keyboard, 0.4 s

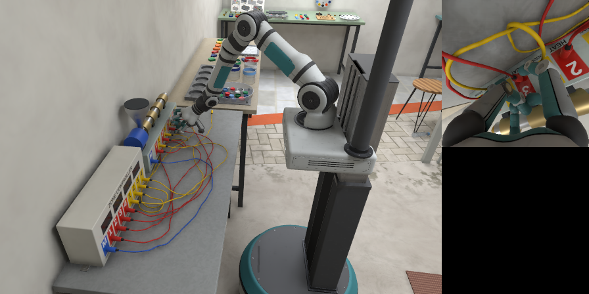R -221 825 1395, -70 71 9, -70 -71 8, 38, tips 0 28 100, 22 -9 144, 15 20 106, -17 21 107, -24 -8 146. Base. Camera 872, 0 56 83, 100 0 0

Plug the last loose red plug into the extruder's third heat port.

> d1 index -2 1 3 little 6 5 0
